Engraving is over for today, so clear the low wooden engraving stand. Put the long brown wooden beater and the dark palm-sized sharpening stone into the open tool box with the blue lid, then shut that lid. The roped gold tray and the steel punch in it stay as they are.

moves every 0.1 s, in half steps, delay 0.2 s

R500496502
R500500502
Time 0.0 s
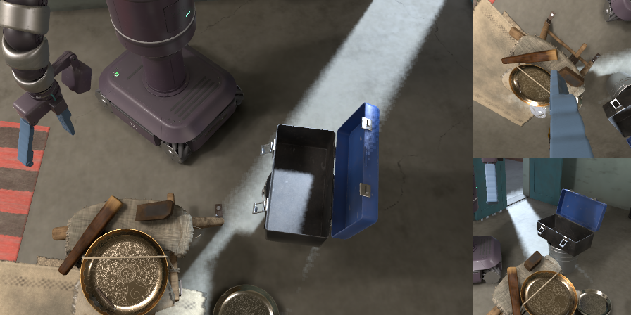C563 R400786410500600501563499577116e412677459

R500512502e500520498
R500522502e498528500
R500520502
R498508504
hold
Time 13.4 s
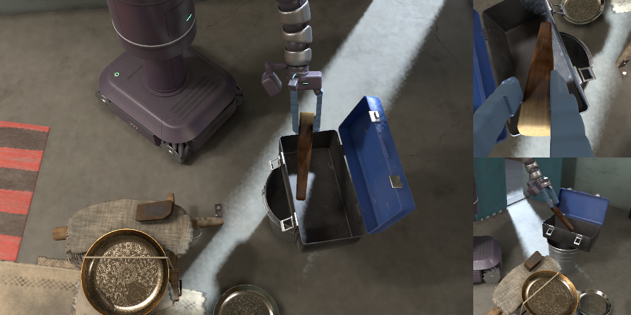C563 R558857452508580440401511502045e534740517

R505576462507482509464
R500554476506490504500
R499516490
hold
hold
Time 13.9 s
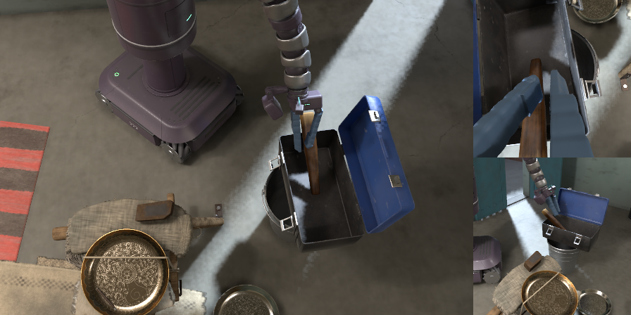C563 R560871443511583446401503486005e532751500

R500496500500500500500
hold
hold
R498498502
hold
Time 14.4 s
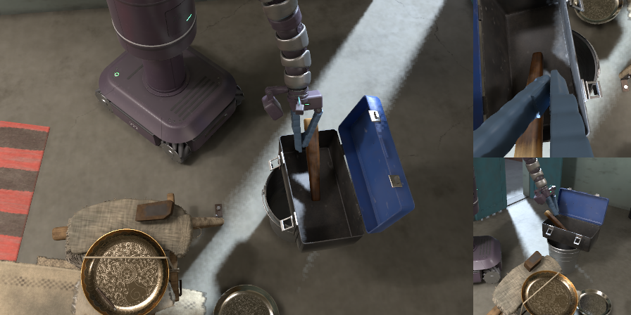C563 R560871443511583445401504486000e532751499

hold
hold
hold
hold
hold
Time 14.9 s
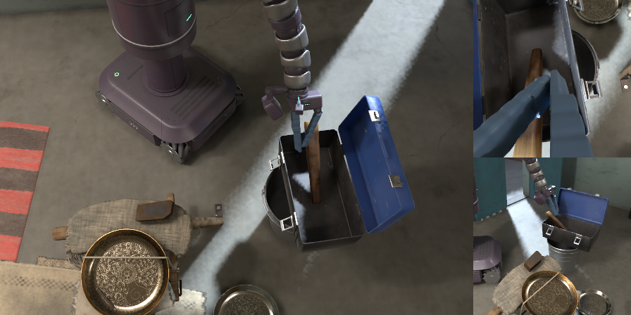C563 R560871443511583445401504486000e532751499

hold
hold
hold
hold
hold
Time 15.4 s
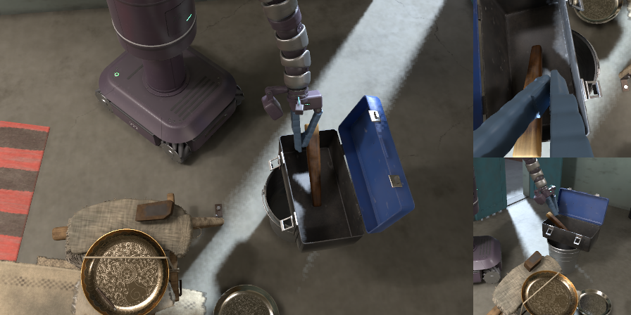C563 R560871443511583445401504486000e532751499

hold
hold
hold
hold
hold
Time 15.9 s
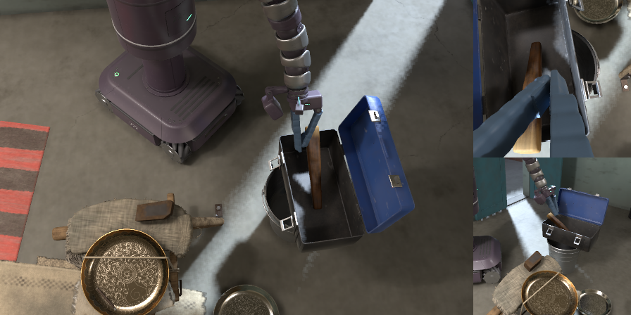C563 R560871443511583445401504486000e532751499

hold
hold
hold
hold
hold
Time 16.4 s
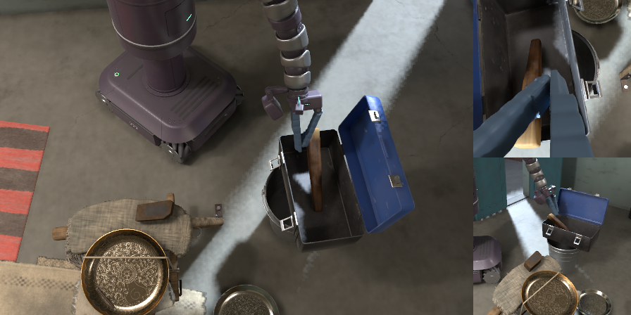C563 R560871443511583445401504486000e532751499

hold
hold
R503506510508502503540
R508516521518502505540
R514520529522502506540
R514520531524504506540
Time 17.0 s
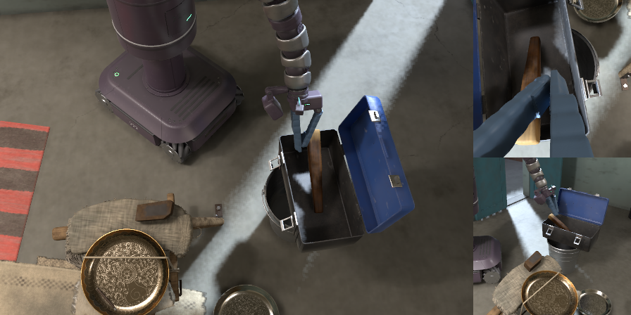C563 R560871444511584446401504486000e533751499

R513522533523504508531
R514530531523504508500
R514536527521502508500
R515540517518502503500
R507544509512500501500
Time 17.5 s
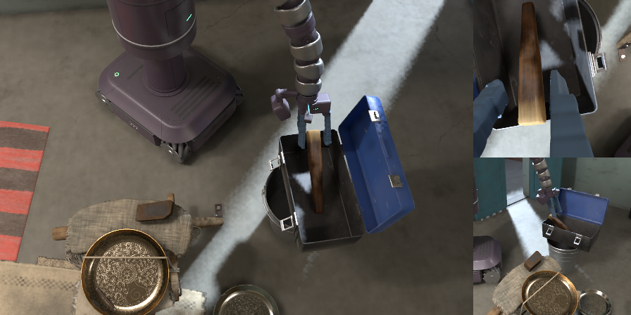C563 R564878451504594465401500490067e540752494

R504540496
R498534496500500500500
R500514496
R500500498
hold
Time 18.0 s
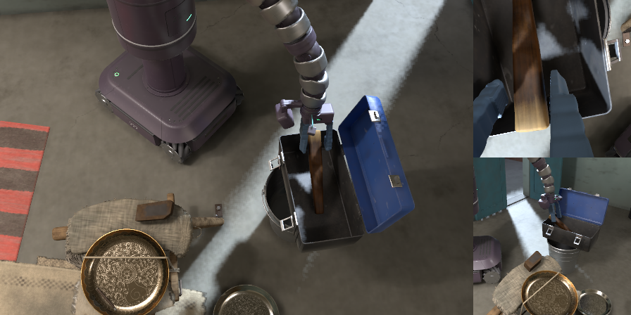C563 R567891454500597476400497491067e540765491

hold
hold
hold
R500496500500500500460
R506500500500500500460
R512502501500500500460
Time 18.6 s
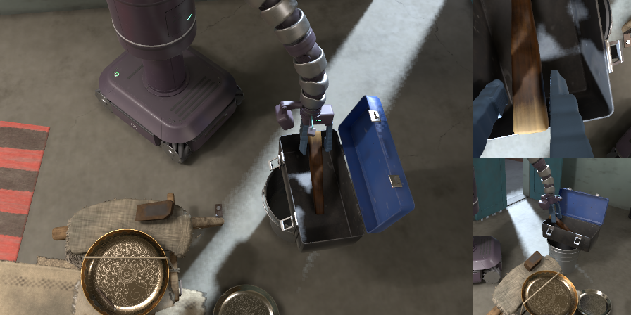C563 R567891453500597475400498491067e540765491

R508502501500500498460
R504496498498500498490
R498492480496500498490
R495494465494498498490
R482512468492498497500
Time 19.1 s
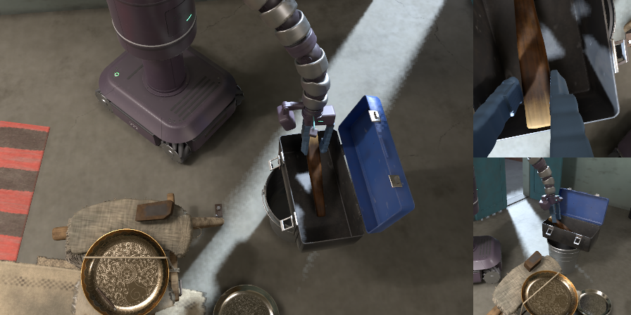C563 R568892453500597475400498491045e540767491

R472530480488498497500
R463542491488496497500
R464548499488496497500e497546534
R466546501490498499500e499554536
R474538502492500501500
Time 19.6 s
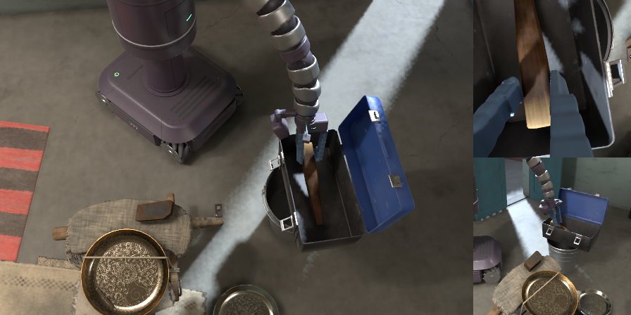C563 R563898446504595468401500488045e538772490

R482536505494498500500
R483536507
R485530507498498500500
R489526509
R492516505
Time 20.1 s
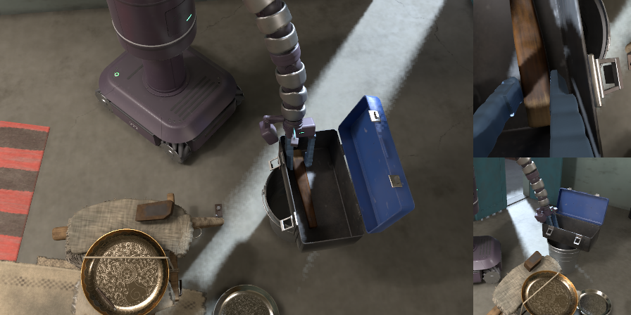C563 R557910447505592462401500486045e536785498

R498504502500500500500
hold
R498502502
hold
R498502502500500500511
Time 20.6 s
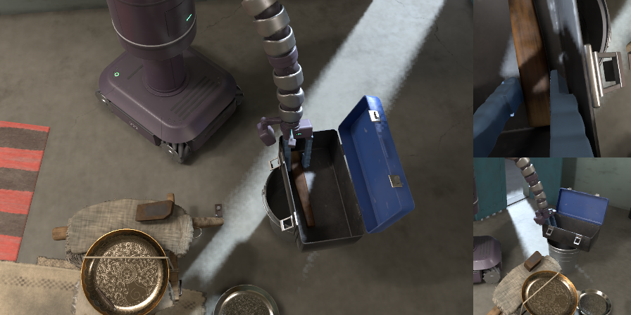C563 R556914448506592462401500486045e535788499

hold
hold
hold
R500490498
R500470498498500500500
R500446494
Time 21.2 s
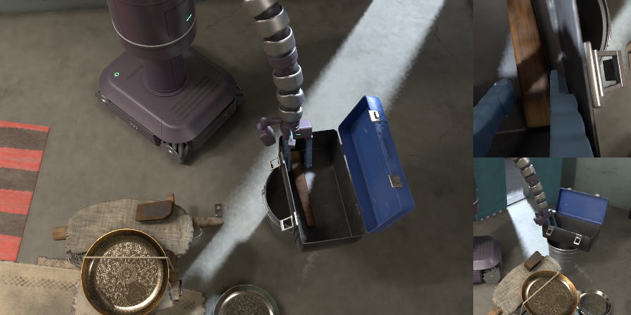C563 R556915448506592462401500486056e535789499

R506428474496500498500
R514424447492500495500
R520434425489502493500
R513458413489502493500
R513476411493500491500
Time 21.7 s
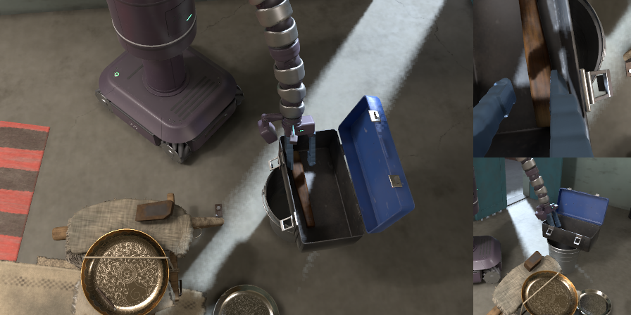C563 R558901442508591459401502485056e536777497

R511488413495500492500
R508496420495500492500
R506500426497500492500
R494500449498500494500
R484498475498500494500
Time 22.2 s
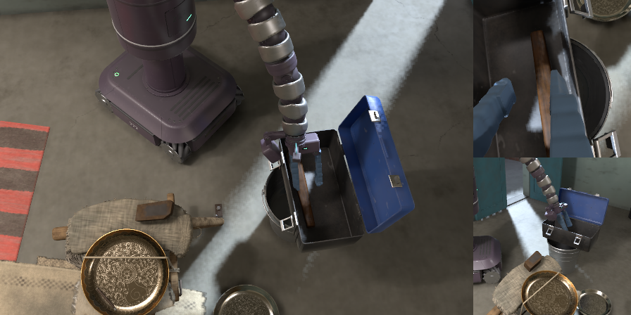C563 R561895418513587453401507486056e530777483

R478496496498502496500
R469496510498506498500
R459498515500510500500
R452500518500512502500
R452500518500512504500
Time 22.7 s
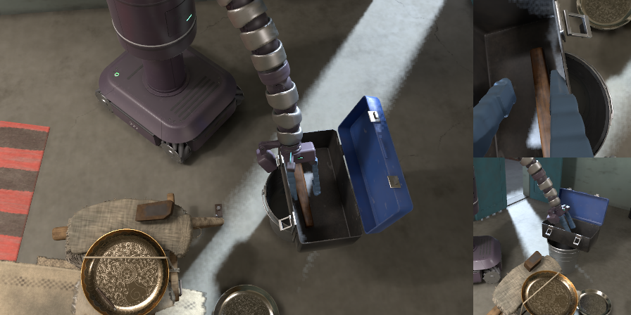C563 R558895412516586451401512488056e526779479

R454500518500510502500
R454502518500512502500
R454502520500512502500
R454502520500512502500
R454504518500510502500
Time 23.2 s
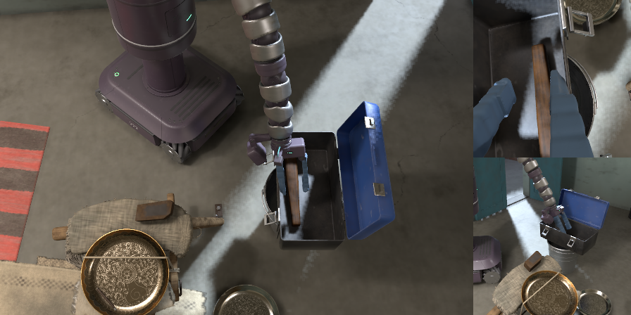C563 R548895416512586450401512497056e526777485

R467502511500508502500
hold
hold
hold
R496474502501504510521
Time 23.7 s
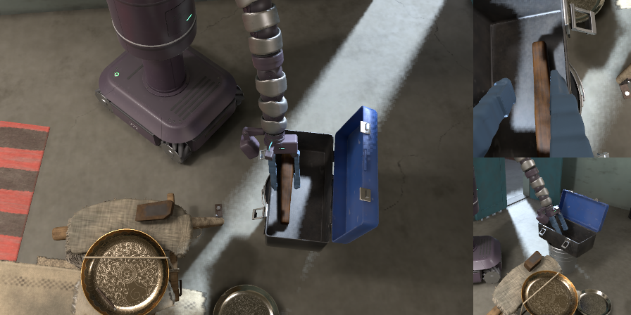C563 R542895420508586449401512503056e526777490

R498444504503510516500
R498416506503516518500
R486402505503522518500
R466400499503528514500
R448408492503534508500
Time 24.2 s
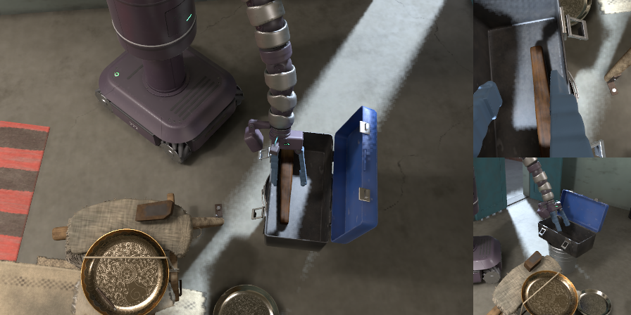C563 R541885421497587450401502510077e530766489

R427424480502538504500
R418438469500538500500e473468486
R409452463498538498500
R407454458496538498500
R405460458494536498500
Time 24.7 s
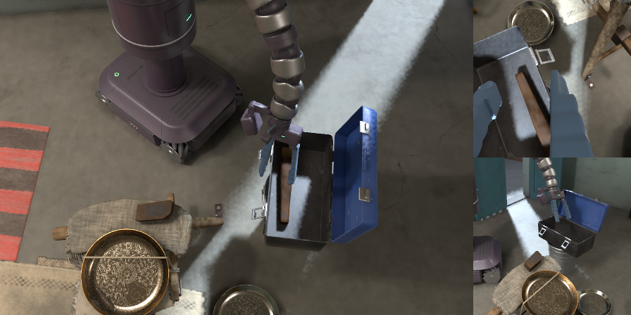C563 R527863417479587456408497539077e527748485

R405464462494536496500
R402470468494536496500
R400476472494536496500
R399482480496536498500
R399484484496536498500e449486458
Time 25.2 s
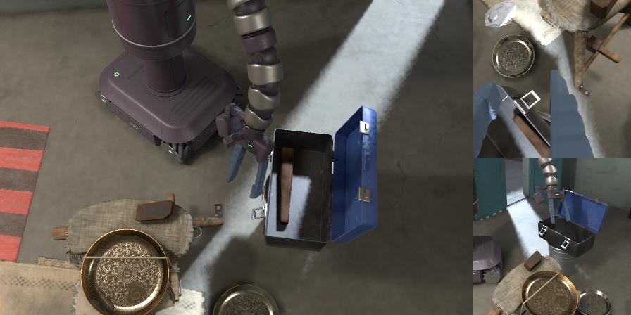C563 R502853406470587462426504567077e513742476

R397486486494536496500e442482451
R395488488494536494500e435484455
R398490492496536494500e435486455
R394492494496536494500e431490460
R398496494496534496500e435494461
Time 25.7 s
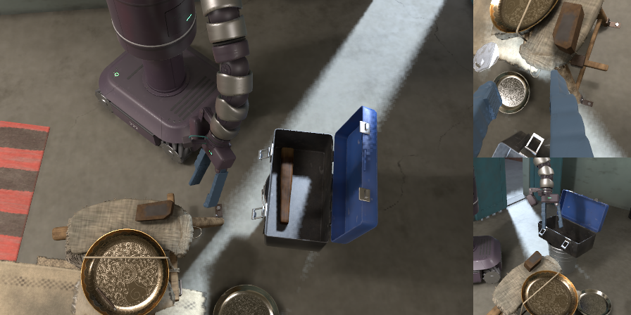C563 R474850402463588470453510588077e497738466

R400496496496534496500
R414498499496528496500
R432498503496522496500
R464498501498512498500
hold
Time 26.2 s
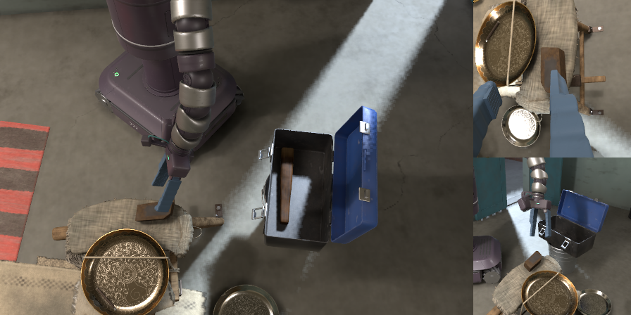C563 R447850401459589480484515598077e479736456

R500496502
hold
R500498500500500500500
R500516498508502497500
R498538500521502494500e488530449
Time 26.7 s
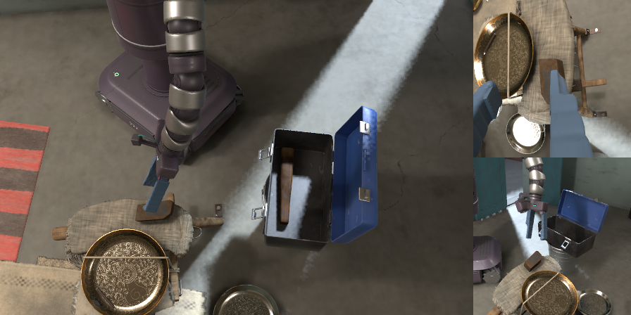C563 R442850401459589481489516598077e476736455

R496556500529500488500
R502564500531500486500
R502570504527502486500
R501570508521502488500
R497562508513500491500
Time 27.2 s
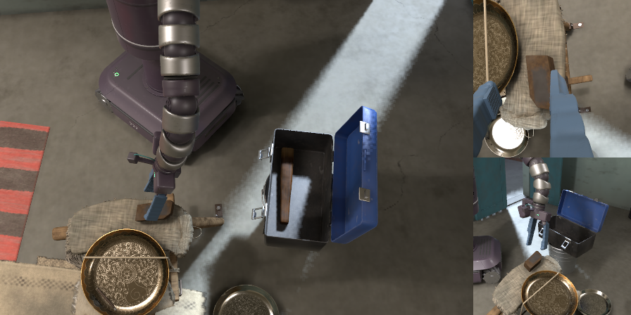C563 R442860400464593497491500600077e472746442

R496554506506498494500
R493546507e478542494
R496542506498500498500e476530494
R496522502
R498504502
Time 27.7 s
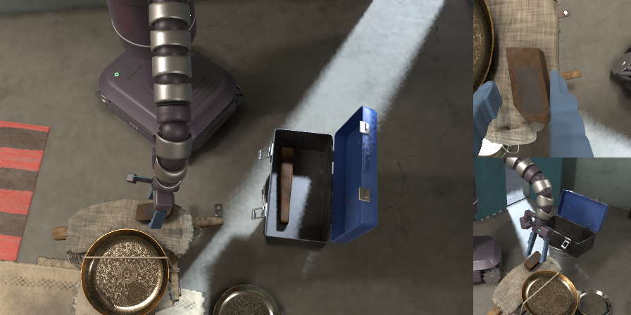C563 R442879402470595512491484598077e466767438

hold
hold
hold
hold
hold
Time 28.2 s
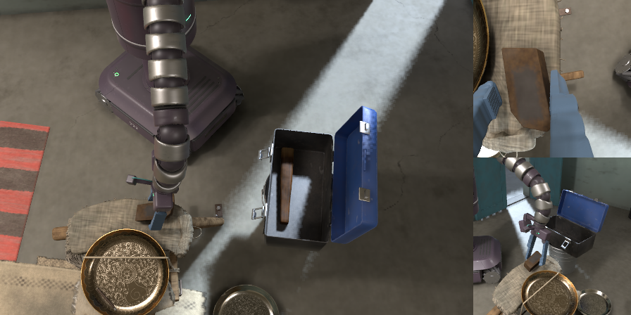C563 R441882402471595512491485598077e464768437

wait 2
R500500500500500500460
R500504498500500500460
R500504498500500500460
R500494498498500500460
R498478500498500500490
R498458496498498500490
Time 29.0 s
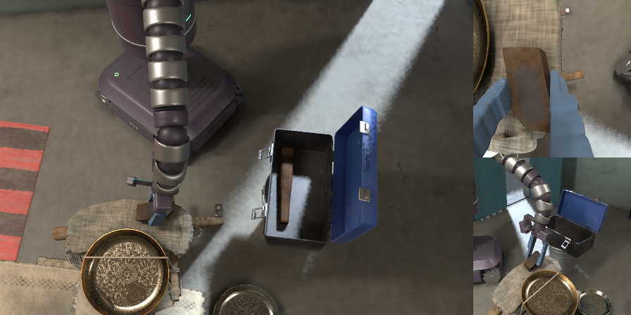C563 R441884402471595512491485598059e464771438

R501442492496494500490
R502434496492490501490
R506434494488488501490
R508444503488486501500
R506452502490486501500
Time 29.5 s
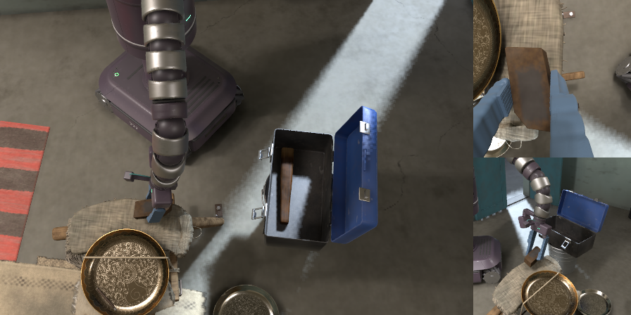C563 R441873400471595507487489598056e464756437

R506456502490488499500
R504470500494492500500
hold
hold
hold
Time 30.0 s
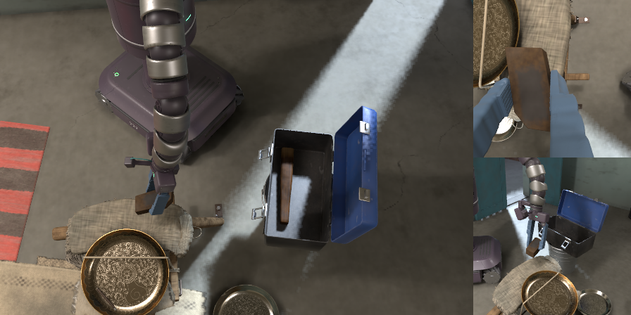C563 R443863401470595494475498597056e465739441

hold
hold
R530494506496492500500
R561492513494484500500
R585488519496478502500
R596488524496474502500
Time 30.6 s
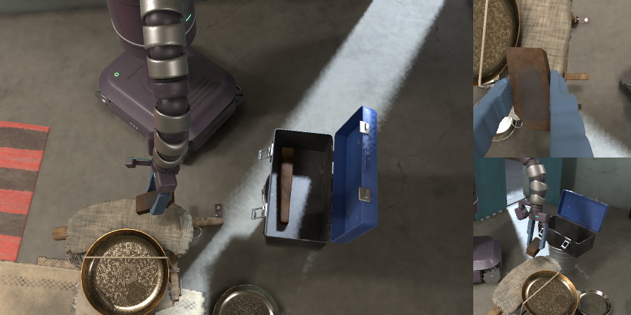C563 R445863401471595493473499596056e466739441

R602490526494474500500
R602492530494474500500
R600496534496472500500
R600494532496472500500
R599494536496472500500
